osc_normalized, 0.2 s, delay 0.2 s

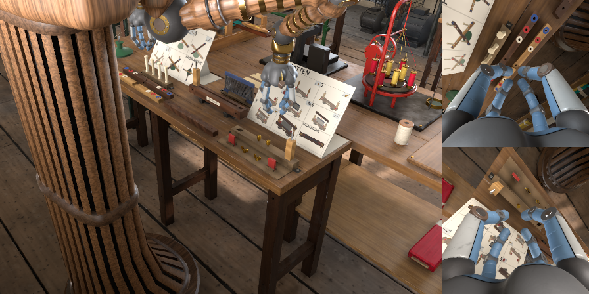R 491 -358 1086, 0 0 -100, 17 99 0, 44, tips 0 -32 179, 31 0 179, 0 31 178, -32 0 179. L 594 447 1093, 0 0 -100, -30 -95 0, 23, tips 0 22 179, 21 0 178, 0 -21 178, -21 0 178. Base. Camera -672 -1019 1821, 64 51 -57, 63 -78 1

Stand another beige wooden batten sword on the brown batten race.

[-0.020, -0.155, -0.178, 0.000, 0.000, 0.000, 0.55, 0.000, 0.000, 0.000, 0.000, 0.000, 0.000, 0.000, 0.000, 0.000, 0.000, 0.000, 0.000, -0.002, -0.005, 0.003, 0.000, 0.000, 0.000, 0.76, 0.000, 0.000, 0.000, 0.000, 0.000, 0.000, 0.000, 0.000, 0.000, 0.000, 0.000, 0.000, 0.000, 0.000, 0.000]
